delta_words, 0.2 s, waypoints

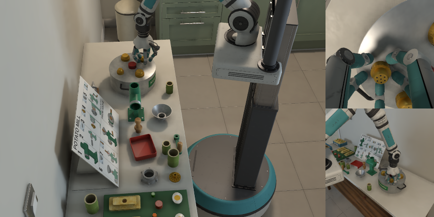R -91 1265 1632, 0 100 0, -99 0 14, 45, tips 0 -30 146, 29 -9 146, 18 25 147, -18 25 146, -29 -10 147. Base. Camera 1380, 0 71 71, 100 -1 0

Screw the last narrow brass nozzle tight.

R left 1 down 1 near 1 cw 4 close 11t500507500i495501500m496495500r503496500l507502500 B500500500
